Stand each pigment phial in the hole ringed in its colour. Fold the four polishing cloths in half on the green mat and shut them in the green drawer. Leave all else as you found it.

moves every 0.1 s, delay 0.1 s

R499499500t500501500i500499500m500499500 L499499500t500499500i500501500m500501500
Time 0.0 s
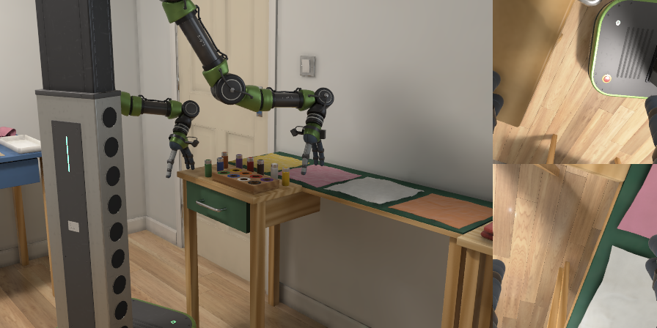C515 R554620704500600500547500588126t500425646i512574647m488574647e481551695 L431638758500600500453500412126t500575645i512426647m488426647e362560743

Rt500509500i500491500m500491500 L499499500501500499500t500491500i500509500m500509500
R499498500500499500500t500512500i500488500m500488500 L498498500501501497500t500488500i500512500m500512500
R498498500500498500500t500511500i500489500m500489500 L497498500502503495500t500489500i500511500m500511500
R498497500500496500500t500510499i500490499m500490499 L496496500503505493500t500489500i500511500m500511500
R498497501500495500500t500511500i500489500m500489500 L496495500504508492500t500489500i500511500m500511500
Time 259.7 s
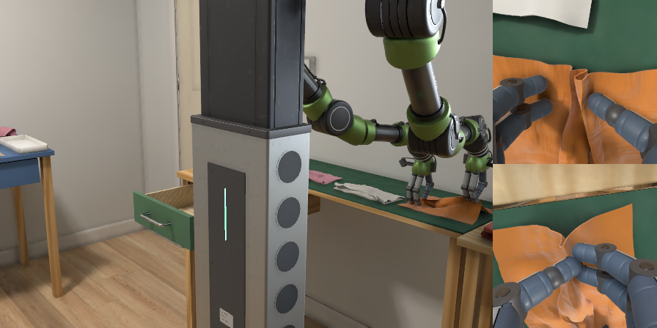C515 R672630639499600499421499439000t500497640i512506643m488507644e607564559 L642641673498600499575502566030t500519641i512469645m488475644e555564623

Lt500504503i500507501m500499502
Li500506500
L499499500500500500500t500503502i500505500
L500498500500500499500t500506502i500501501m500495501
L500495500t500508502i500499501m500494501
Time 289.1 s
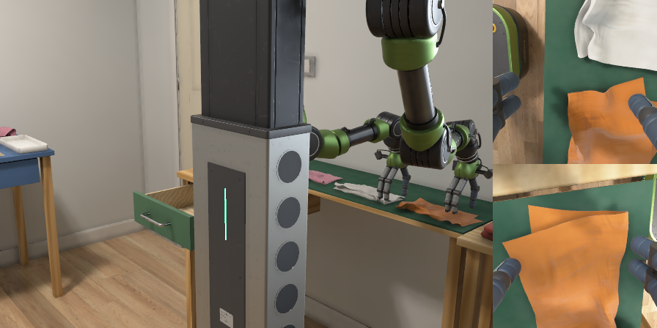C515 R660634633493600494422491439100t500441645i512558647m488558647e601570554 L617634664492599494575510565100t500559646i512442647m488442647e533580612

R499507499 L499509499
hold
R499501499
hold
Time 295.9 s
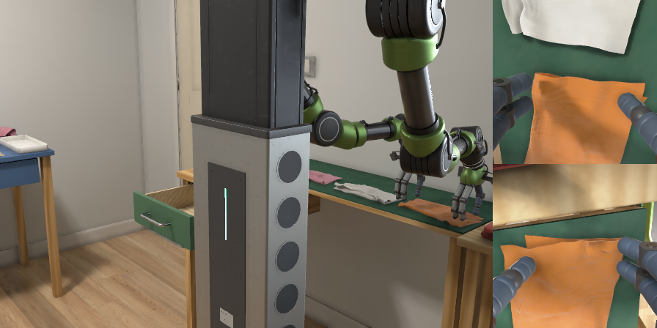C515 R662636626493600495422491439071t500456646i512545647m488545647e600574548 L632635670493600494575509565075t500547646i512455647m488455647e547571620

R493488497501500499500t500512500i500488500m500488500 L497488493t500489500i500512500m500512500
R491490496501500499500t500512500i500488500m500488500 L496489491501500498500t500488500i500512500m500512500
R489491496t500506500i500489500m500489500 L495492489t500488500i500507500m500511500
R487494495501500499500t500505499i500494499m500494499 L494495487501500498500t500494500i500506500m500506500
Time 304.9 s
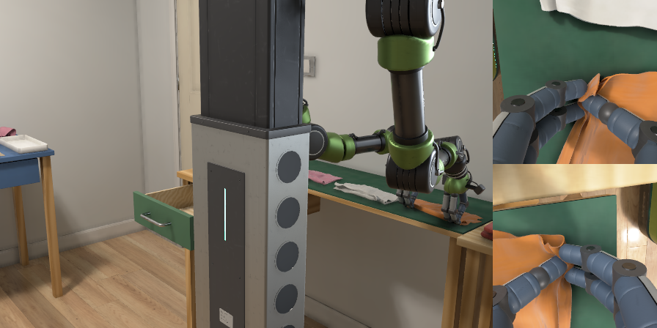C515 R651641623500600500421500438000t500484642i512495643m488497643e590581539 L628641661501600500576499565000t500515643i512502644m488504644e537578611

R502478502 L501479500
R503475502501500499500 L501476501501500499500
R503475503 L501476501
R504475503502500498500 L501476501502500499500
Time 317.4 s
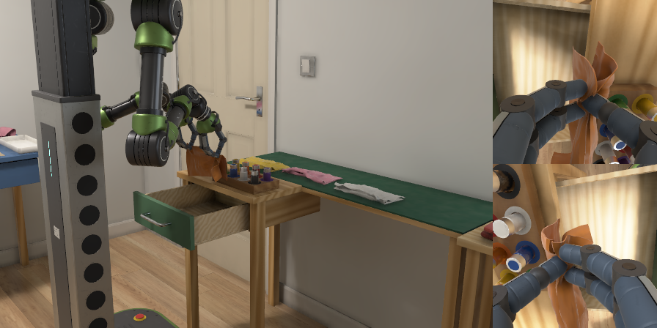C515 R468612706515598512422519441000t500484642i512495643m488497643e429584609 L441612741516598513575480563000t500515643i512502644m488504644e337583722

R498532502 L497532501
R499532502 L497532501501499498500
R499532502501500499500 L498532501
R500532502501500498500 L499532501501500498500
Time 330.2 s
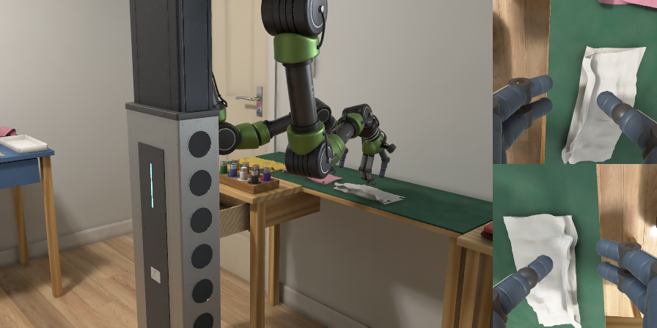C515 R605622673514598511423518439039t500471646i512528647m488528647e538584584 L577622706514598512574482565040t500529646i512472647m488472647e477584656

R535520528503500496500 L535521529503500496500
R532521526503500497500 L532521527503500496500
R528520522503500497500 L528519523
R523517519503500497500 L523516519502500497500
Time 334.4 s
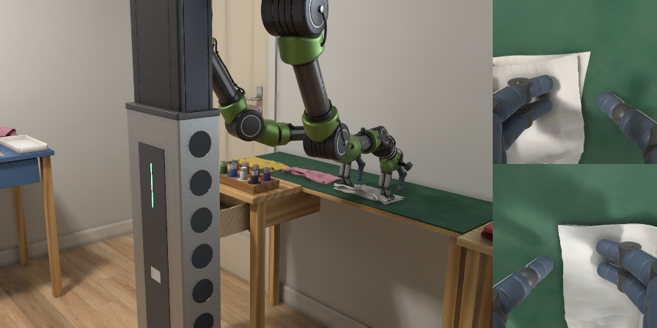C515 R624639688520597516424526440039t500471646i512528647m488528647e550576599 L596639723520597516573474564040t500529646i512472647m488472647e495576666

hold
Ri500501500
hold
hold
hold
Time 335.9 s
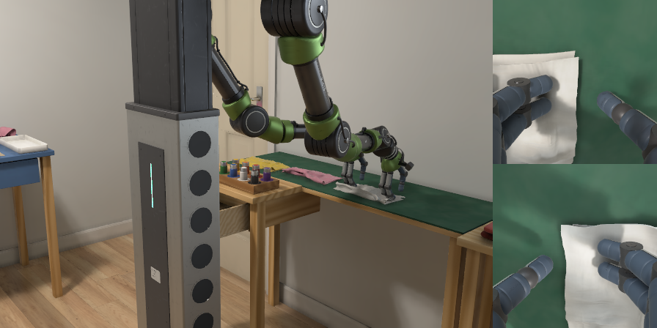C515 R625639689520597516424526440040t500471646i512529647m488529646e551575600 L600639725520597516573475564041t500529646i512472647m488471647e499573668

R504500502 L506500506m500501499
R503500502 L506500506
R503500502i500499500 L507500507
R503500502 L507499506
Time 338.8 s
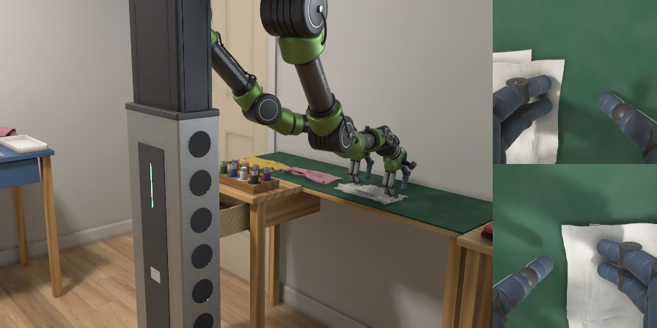C515 R628639692520597517424526440040t500471646i512528646m488528647e554572603 L606639731519597516573475564041t500529646i512471647m488472646e509565674

R503501502 L504501505
R503501502 L504501506i500505500
R503501502 L504501505
R503501502 L504501506501501499500
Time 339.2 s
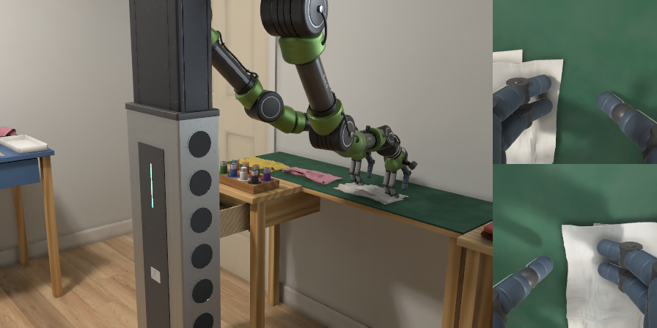C515 R629639692520597516424526440040t500471646i512528646m488529647e555571604 L608639733519597516573475564041t500529646i512471647m488472646e511563676

L504500505i500504500
R501501501 L502500504
R501501500 L502500503
Li500502500
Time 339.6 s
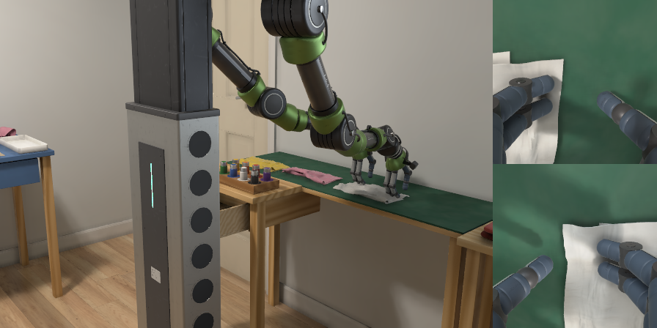C515 R630639693520597517424526440040t500471646i512528646m488528647e555571605 L609639735520597516573474563039t500529646i512473647m488472646e513560677

Ri500500501
Li500500499
Rm500499500 Li500499500m500500501
hold
Li500498500
hold
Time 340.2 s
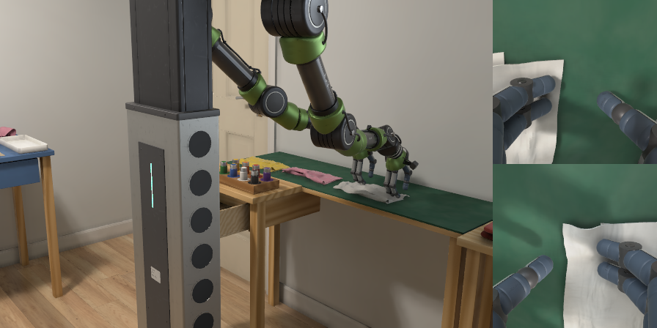C515 R630639693520597517424526440040t500471646i512528647m488528647e556571605 L610639735520597517573474563040t500529646i512473646m488471647e513559678

hold
R500500500 L498498499m500501500
R500498500 L498495499
R500494500 L498490499
R499490499 L498484499
R498486498i500499500 L495481496
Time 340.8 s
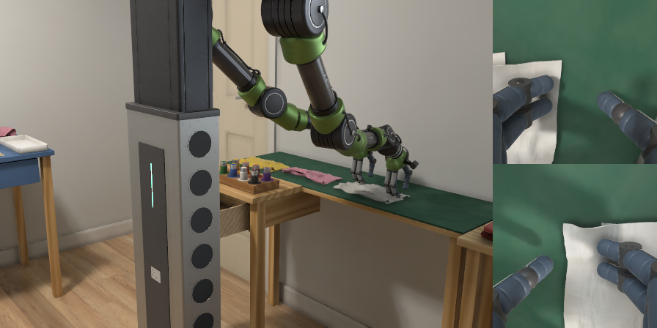C515 R631639693520597516424526440040t500471646i512528647m488528647e555571605 L610638735520597517573474563040t500529646i512473646m488472647e512560677

R496483497 L490481492
R494484495i500500499 L485486487
R491487493 L482491485
R489491491 L480496483
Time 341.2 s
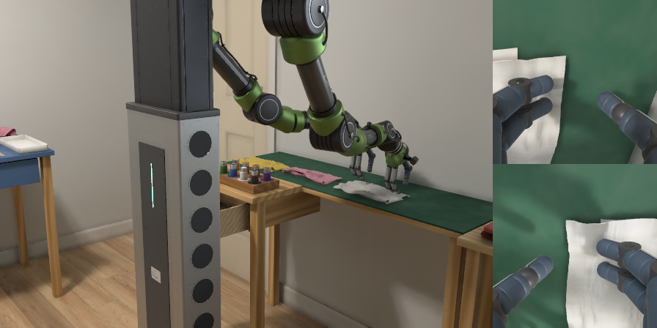C515 R630634693520596517424526441039t500471646i512528647m488528647e554572603 L608633733520596517573474563040t500529646i512473646m488472647e508566674

R487496489 L479498483
R487499489500501501500 L479498483
R487502489 L479499483
R489506491 L480502484
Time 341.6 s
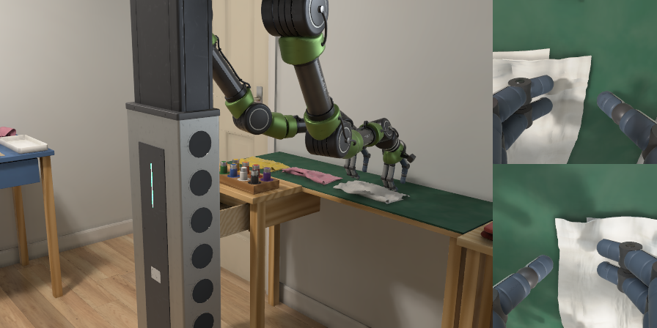C515 R626632690520596517424526441040t500471646i512528646m488528647e551575600 L601632728520596517573474563040t500529646i512473646m488472647e500572670

R492511493500500500500 L482507485
R495513495 L486512489499499500500
R497514497 L491516493
R498511499 L496515496
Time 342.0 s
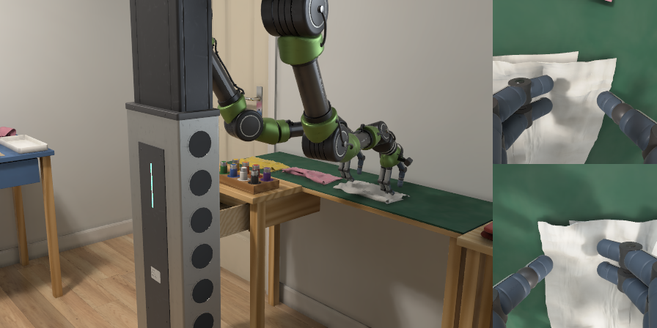C515 R624635687520597517424526441040t500471646i512528646m488528647e549577597 L596634724520597517573474563040t500529646i512473646m488472647e494577666

R499508499 L498512498
R500504500 L499507499
R500502499
hold
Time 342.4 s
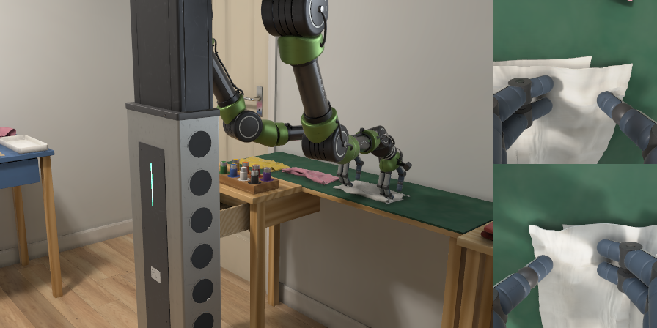C515 R623638687520597517424526441040t500471646i512528646m488528647e549577597 L595638723520597516572474564040t500529646i512473646m488472647e493577666

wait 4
L499500499
R499500500 L500501499
R499501500 L500503500
L500503500
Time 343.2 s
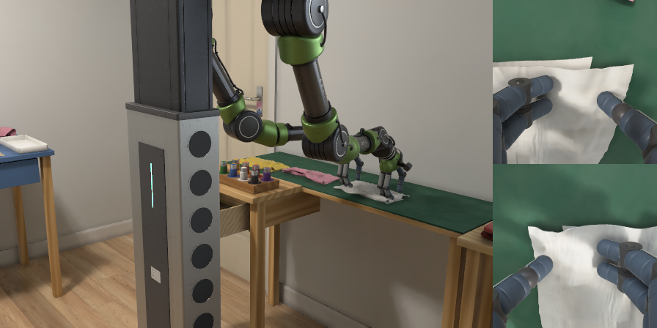C515 R623639687520597517424526441040t500471646i512528646m488528647e549577597 L595639723520597516572474564040t500529646i512473646m488472647e493577666

L500503500
Ri500500501 L500503500
R500501500m500501500 Li500499501
Lm500499500
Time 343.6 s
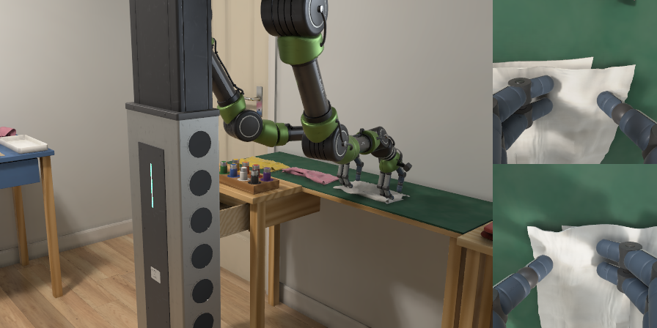C515 R623639687520597517424526441039t500471646i512528646m488527646e549577598 L595639723520597516573474564039t500529646i512473646m488473647e494576666

hold
Li500498501
Ri500501501
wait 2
L499502500
R499501499 L498502499i500498502
Ri500501500 L497502498
R497501498 L496502497
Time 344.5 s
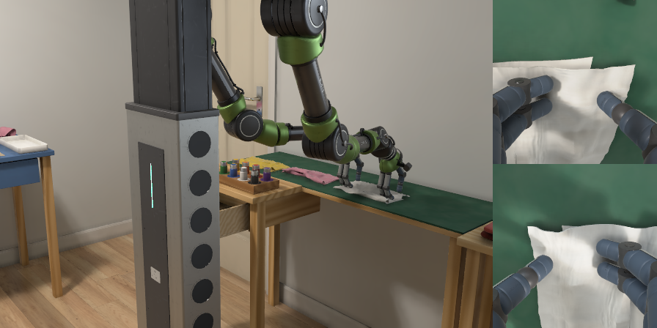C515 R623639687520597516424526441040t500471646i512528647m488528646e549576598 L595639723520597516573474564040t500529646i512472646m488472646e494576666

R496501497i500502500 L495503496
R495501496 L493503495
R495501495 L492503494i500495501m500499501
R494502495i500503501 L491504494i500493501
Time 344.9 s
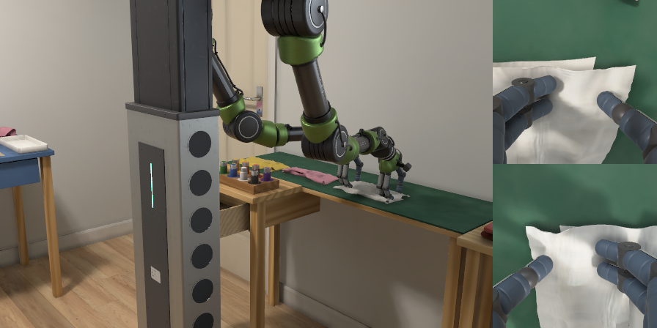C515 R623639687520597517424526441039t500471646i512527646m488528646e549577597 L594639722520597516572474564038t500529646i512476647m488473646e493577665

R494502495i500504501 L491504494i500492501
R494503495 L491504494i500491502m500497501
R494503495i500505501 L491505494i500490502m500496501
R494503495m500502501 L491505494i500489502m500495501
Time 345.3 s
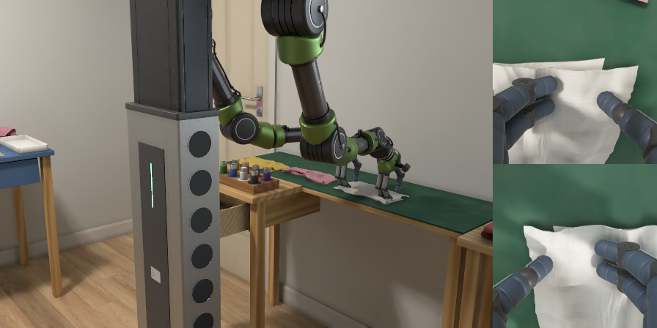C515 R621639686520596517424526441038t500471646i512526646m488527646e547578596 L592639721520596516572474564037t500529646i512476646m488475646e490578664

R494503495i500506502 L490505494m500494501
R494504494i500507502 L490506494500500501500i500488502
R494504494m500503501 L490506494i500487502m500493501
R494504494i500508502m500504501 L490506494i500486502m500493501
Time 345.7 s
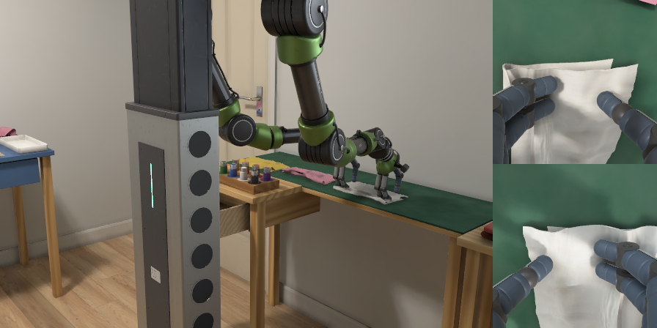C515 R620639685520596517424526441037t500471646i512525646m488526646e546579594 L591639719521596517572474564037t500529646i512476646m488474646e488580663

R494504495i500509502 L491506494i500486502m500492501
R495504496i500510502m500505501 L492506495i500485502
Rm500506501
Ri500511502 Li500485503m500492502
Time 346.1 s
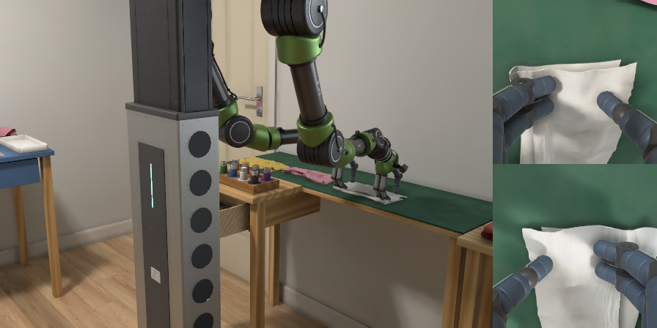C515 R619639684520596517424526441037t500471646i512525646m488526646e545579593 L589639718520596517573474563038t500529646i512475646m488473646e487580662

Ri500512502m500506501 Li500485503
Rm500507501 Li500484503m500492502
Ri500512502
Ri500512502
Ri500512502 Li500484503
Rm500506502
R497504497t500501500i500504501m500501501 Lt500498499i500495501m500498500
R497502497t500507499i500497500m500496500 L495505498t500489497i500506499m500507498
R497497497t500502500i500499501m500499500 L496501498t500498500i500500501m500501500
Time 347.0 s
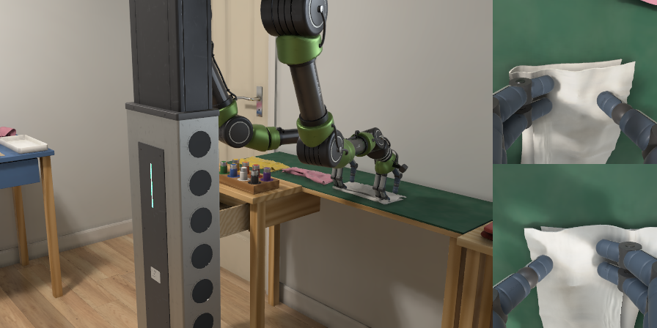C515 R619639684520596517424526441039t500471646i512527646m488528647e545579593 L589639718520597517573474563039t500529645i512473646m488472647e486581662

R498490498498500501500t500507498i500496499m500495499 L497495499499500501500t500489497i500508499m500508499
R498484499497500503500t500516494i500488497m500486496 L498488500498500503500t500502501i500499501m500499501
R496479497496500505500t500503500i500498500m500498500 L498483499496500505500t500494499i500504499m500504499
R491481494495500506500t500496502i500502501m500502501 L496482497495500506500t500505502i500497501m500498501
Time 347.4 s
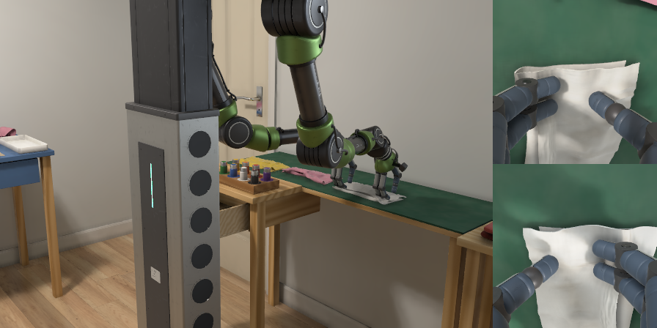C515 R618637683519597515423524441026t500479644i512522645m488522646e545580593 L588639717519597516573476564025t500520643i512479646m488478646e486581662

R487486491494500507500 L493484494494500507500
R483493489493500508500 L491488491494500507500
R481498487493500508500 L489494488493500508500
R481500487493500508500 L488498487493500508500
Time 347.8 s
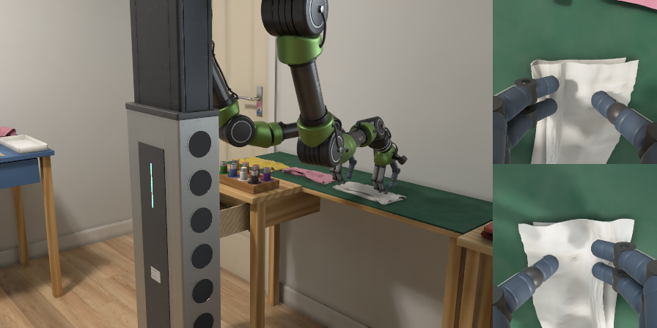C515 R615633681512599510422515440030t500476645i512523646m488523646e545579593 L586634716512599510574485565031t500525645i512477646m488477646e488580663

R481501487494500508500 L488501486493500508500
R483501488494500507500 L488501488494500507500
R486501490495500506500 L490501490496500506500
R490501492 L493501493497500504500
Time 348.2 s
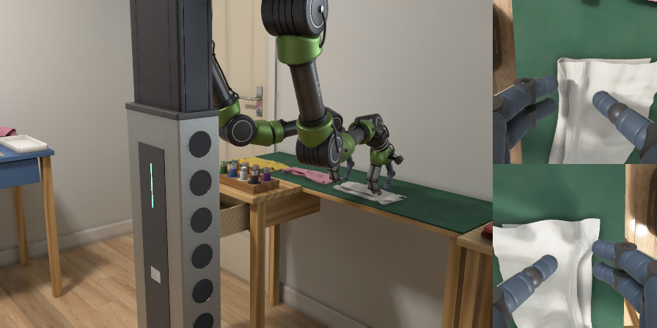C515 R609633677504600503421504439031t500475646i512524646m488523646e545580593 L582634712503600502575496566031t500525645i512477646m488476646e488580663

hold
hold
hold
hold
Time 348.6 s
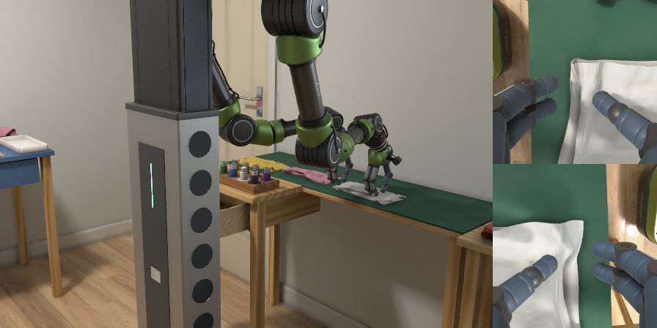C515 R607633675500600500421500439031t500475646i512524646m488523646e544580592 L581634710500600500575500566031t500525645i512477646m488476646e489579663

R499502500 L499502500
R500505500 L500504500
R500508501500499500500 L500507500
R501510501 L501509500
R501512501 L501511500
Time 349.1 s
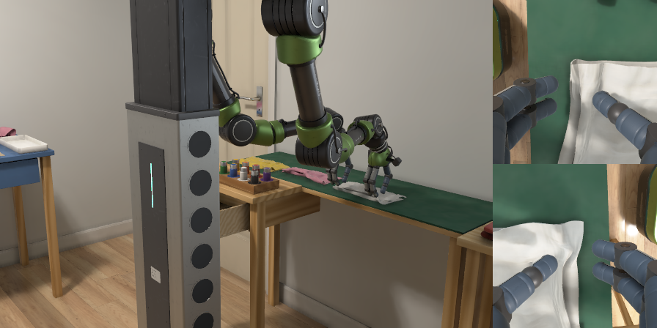C515 R607635675500600500421500439031t500475646i512524646m488523646e544580592 L581635710500600500575500566031t500525645i512477646m488476646e489579663

R501512501 L502511501
R501511501 L502510501
R501509501 L501508501
hold
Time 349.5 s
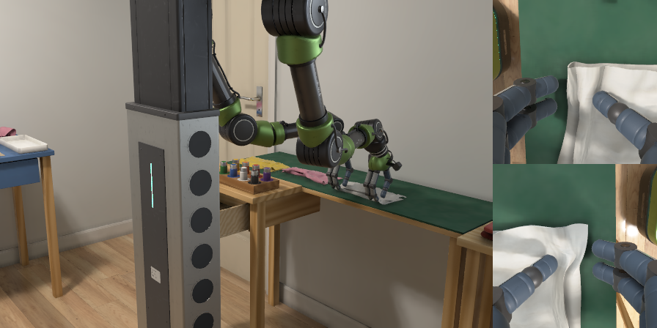C515 R607638675500600500421500438031t500475646i512524646m488523646e545580593 L582639711500600500575500566032t500525645i512477646m488476646e490579663

hold
hold
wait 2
R499502500 L500501499
R499503500 L500503499
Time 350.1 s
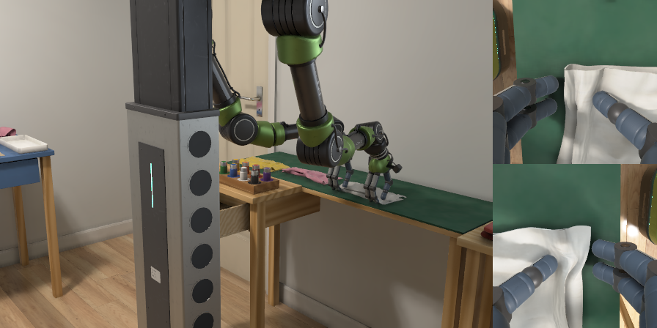C515 R608640676500600500421500438031t500475646i512524646m488523646e545579593 L582640711500600500575500566032t500525645i512477646m488476646e490579663

R499505500 L500504499
R499505499 L499505500
R499506499t500499500 L499506499
R499505499500500501500
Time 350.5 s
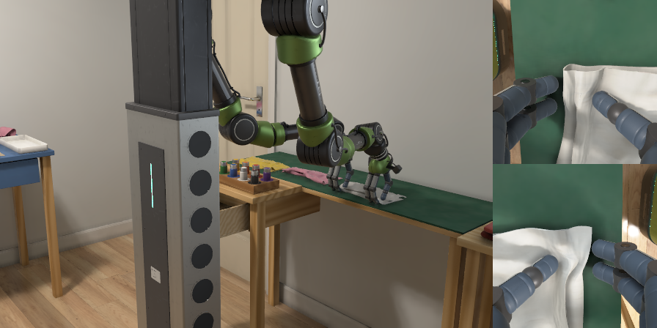C515 R608641676500600500421500438030t500476645i512524646m488523646e545579593 L582641711500600500575500566031t500525645i512477646m488476646e490579663

L499505499
R499504499t500498501
Li500499500
Lt500502501
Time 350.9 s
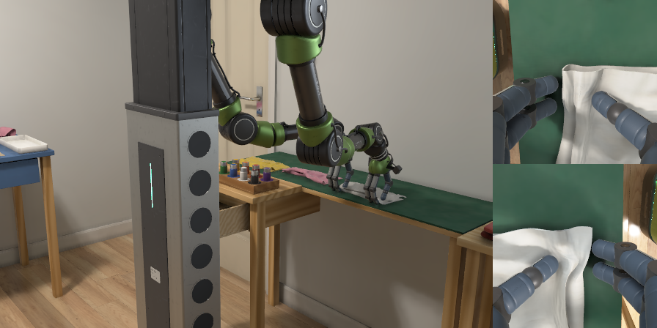C515 R608641676500600501421501438030t500476645i512524646m488524646e545579594 L582641711501600500575499566031t500524645i512476646m488476646e490579663

L498504499
Rt500497501
Rt500497502
Rt500496502
Lt500503501
Lt500503502
hold
R499505499500500500500 Lt500503502
R499504499t500495501
Lt500504501
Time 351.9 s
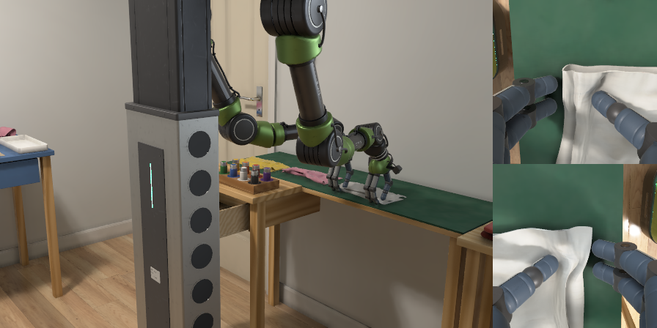C515 R608641676501600501421501438030t500476645i512524646m488524646e545579593 L582641711501600501575499566031t500524646i512476646m488476646e490579663

Rt500502501i500497500m500496500 Lt500497500i500504500m500504500
R499504499t500504500i500496500m500495500 Lt500495500m500505500
Li500504500
Rt500505500i500496500m500495500 Lt500499500i500504500m500505500
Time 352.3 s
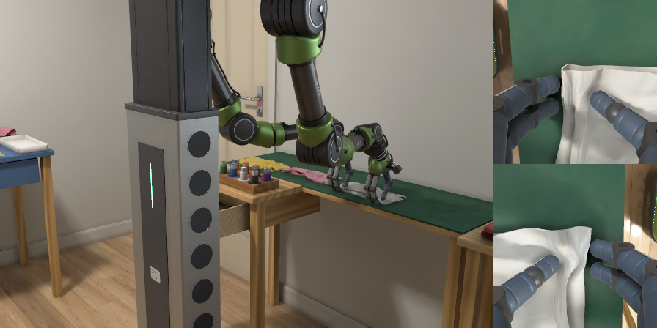C515 R608641676501600501421502438026t500478645i512521646m488520646e545580593 L582641711501600501575499566026t500522646i512479646m488480646e490579663

Ri500496500m500495500 Lt500501500i500504500m500505500
Rt500499500i500496500 Li500504500
Ri500496500m500495500 Li500504500m500505500
R497505498i500496500m500495500 Li500504500m500505500
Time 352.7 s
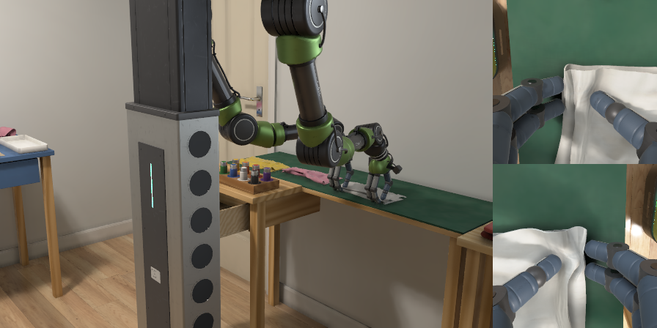C515 R608641676502600501421502438021t500478645i512517646m488515646e545580593 L582641711501600501575499566022t500523645i512483646m488484646e490579663

Ri500496500m500495500 Li500504500m500505500
Rt500499500i500496500m500495500 Li500504500m500505500
Ri500496500m500495500 Li500505500m500505500
Ri500496501m500494500 Lm500505500
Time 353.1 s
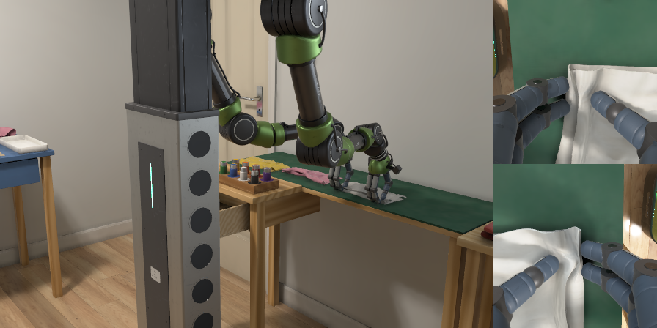C515 R608641676501600501421502438019t500477645i512513646m488512647e545580593 L582641711501600501575499566018t500523645i512487646m488490647e490579663

Rt500499501i500496501 Li500505500m500505500
R499505499500500500500i500495500m500494499 L498505499i500505500m500505500
R500504499i500494499m500493499 Li500505500m500505500
Ri500493499m500494499 Li500505500m500505500
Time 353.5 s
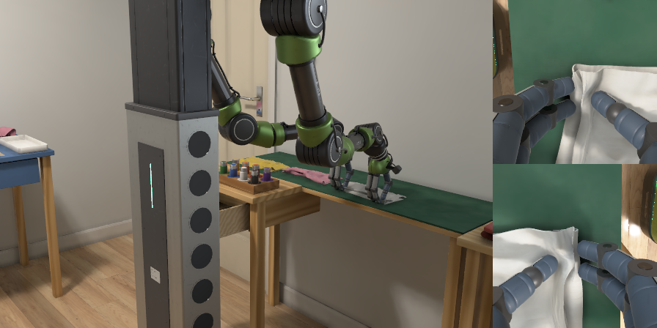C515 R607641676501600501421501438016t500476645i512510647m488508647e545580593 L582641711501600501575499566013t500524645i512492647m488495647e490579663

Rm500495500 Li500505500m500504500
Ri500495500m500495500 Li500505500
Rt500499500i500497500m500498500 Lt500495498i500504498m500505497
R499504499t500512496i500491496m500492496 L498505499500500500500t500482494i500512494m500514493
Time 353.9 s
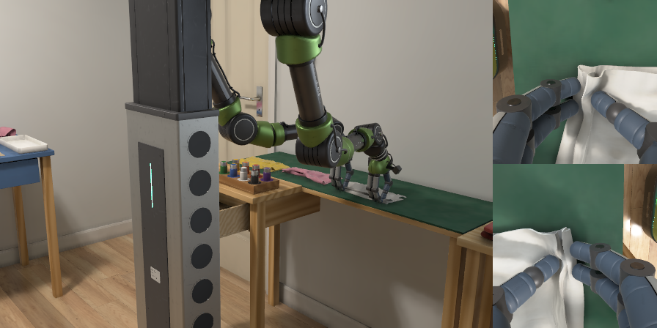C515 R608641676502600502421502438009t500477645i512504647m488503647e545580593 L582641711501600500575499566009t500524645i512497647m488497647e490579663

Rt500524490i500483490m500484490 Lt500471487i500519488m500522487
R499504499t500531485i500477486m500478486 Lt500470486i500520488m500523486
R499503499 Lt500474487i500518489
R499503499t500522489m500481489
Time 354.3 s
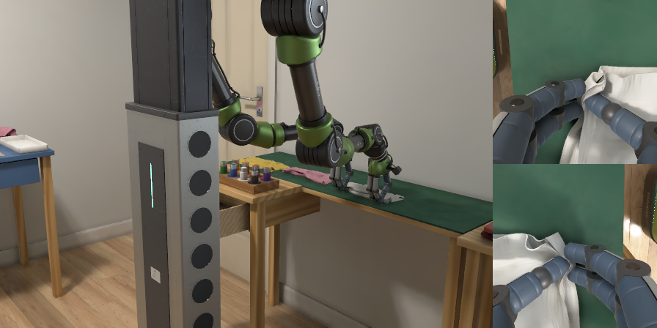C515 R608642676501600501421502438000t500486642i512499644m488499644e545580593 L582641711501600501575498566000t500518643i512501644m488501645e490579663

L498504498
R499504499
hold
hold
L498505499
hold
R499505499
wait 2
R500503499 L499503499
R500500499 L499500499
R501494500 L499495499
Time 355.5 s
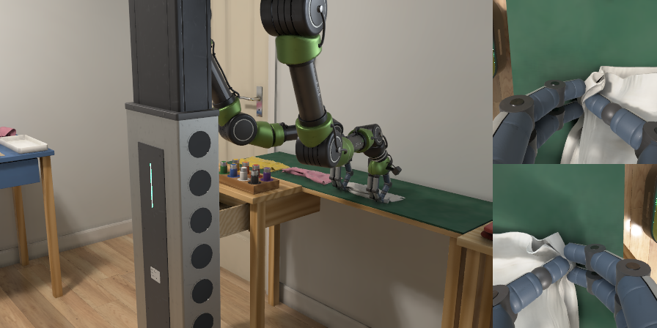C515 R608642676501600501421502438000t500486642i512499644m488499644e545580593 L582641711502600501575498566000t500518643i512501644m488502645e490579663

R501488501 L500488500
R502480501 L501481501
R502475501 L501476502
R502473502501500499500 L501473501501500499500
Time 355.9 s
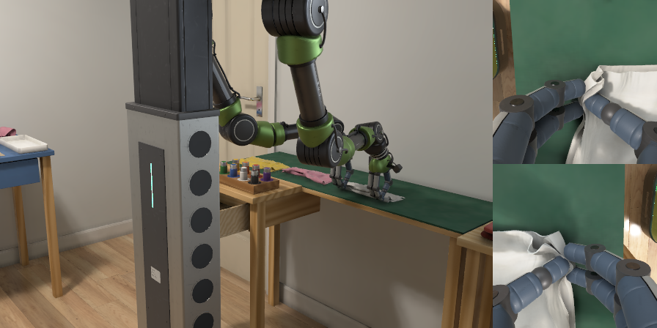C515 R608639676501600501421501438000t500486642i512499644m488498644e545580593 L582639711501600500575499566000t500517643i512501644m488502645e490579663

R503473502501500498500 L501473501
R504473503501500498500 L502473501502500499500
R504473504501500498500 L503474502502500498500
R504473504501500498500 L503474502
